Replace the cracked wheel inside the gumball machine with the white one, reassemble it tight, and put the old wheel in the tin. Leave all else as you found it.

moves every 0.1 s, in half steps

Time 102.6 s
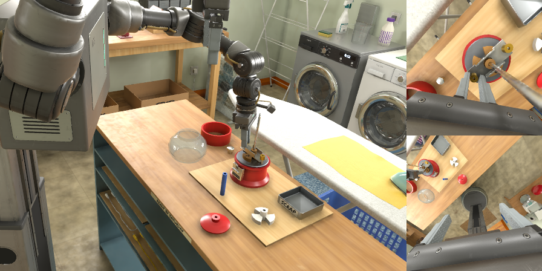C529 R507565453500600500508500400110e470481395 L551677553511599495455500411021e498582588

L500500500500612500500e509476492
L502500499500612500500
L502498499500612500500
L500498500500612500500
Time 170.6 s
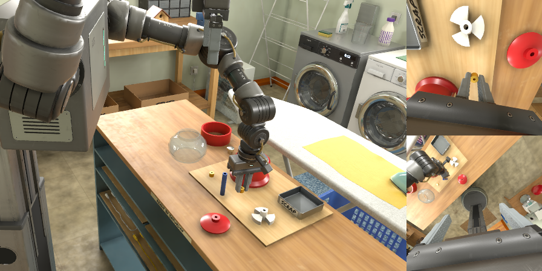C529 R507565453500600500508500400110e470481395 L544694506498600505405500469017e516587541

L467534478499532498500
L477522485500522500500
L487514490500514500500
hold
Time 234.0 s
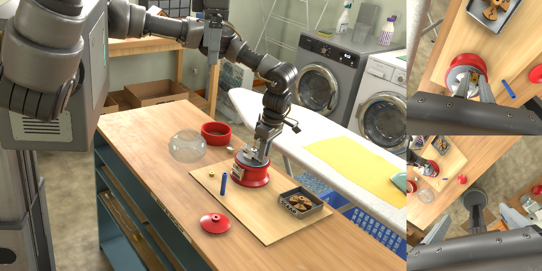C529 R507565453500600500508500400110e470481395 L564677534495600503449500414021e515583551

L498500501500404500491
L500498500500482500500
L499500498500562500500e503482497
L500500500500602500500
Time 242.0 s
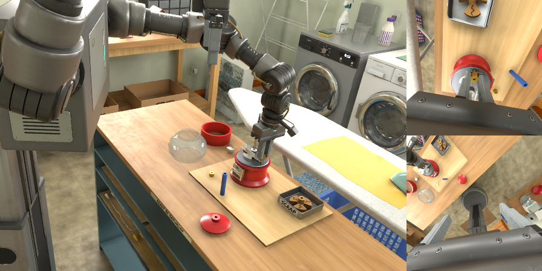C529 R507565453500600500508500400110e470481395 L564677534497600504411500454017e516578552

L500498500500610500500
L500498500500596500510e496490511
L500498500500520500505
L500498500500438500500
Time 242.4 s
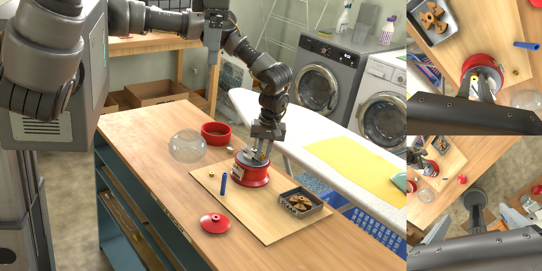C529 R507565453500600500508500400110e470481395 L564677534500600505400500507017e516576553

L500498500500396500500
L497500500500390500500
L497500500500388500500
L500502500501388502500
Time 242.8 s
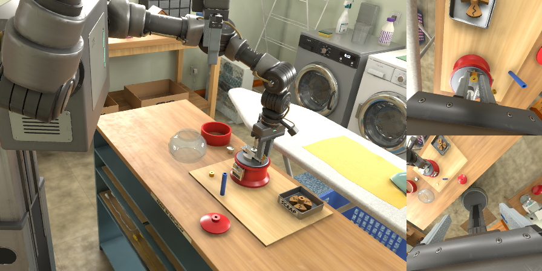C529 R507565452500600500508500400110e470481395 L564677534497600504425500434022e515582553

L500500500500388500500e499510496
L499500498500406500490e501494502
L500498500500482500500
L500500500500564500500
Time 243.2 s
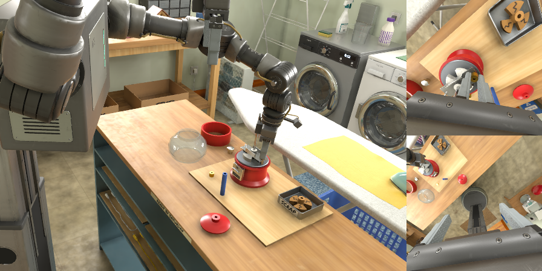C529 R507565453500600500508500400110e470481395 L564677534495600501470500405016e515582552

L500500500500602500500
L500500500500612500500e503470497
L500500500500612500500
L500500500500610500500
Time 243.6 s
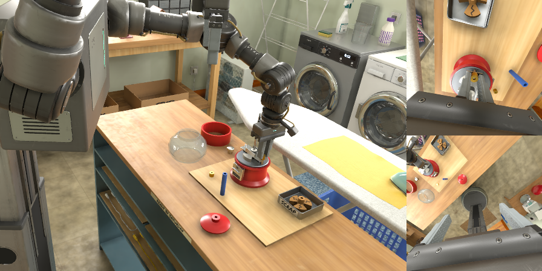C529 R507565453500600500508500400110e470481395 L564677534497600504411500454016e516577551

L500500500500610500500e501488507
L500500500500604500500
L500500500500564500500e499500508
L500500500500522500500
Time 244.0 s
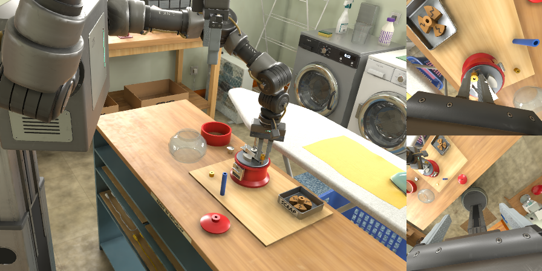C529 R507565453500600500508500400110e470481395 L564677534501600505402500520016e516575553

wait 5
L500502500
hold
hold
L500502500500456500510
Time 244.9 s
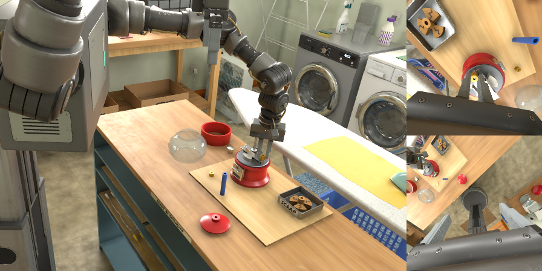C529 R507565453500600500508500400110e470481395 L564677534501600505402500521016e516575553

L500502500500410500505
L500502500500390500500
L500502500500388500500
L499500498500390500500
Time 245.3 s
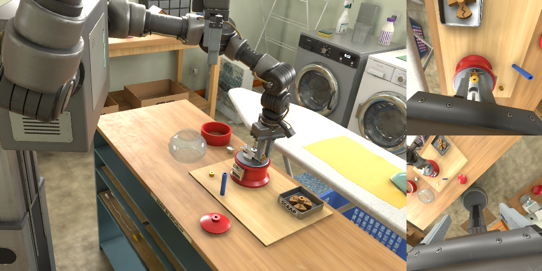C529 R507565453500600500508500400110e470481395 L564677534497600504413500450021e515581552

L497500500500390500500e502516496
L498498501500390500500
L500498500500406500491e498502501
L500500500500480500500
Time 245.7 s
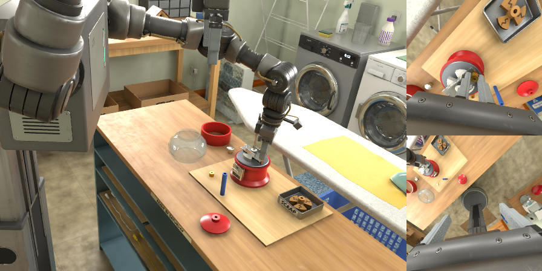C529 R507565453500600500508500400110e470481395 L564677534495600501473500404017e515584552

L500500500500564500500
L500500500500604500500
L500500500500610500500e506472498
L500500500500612500500
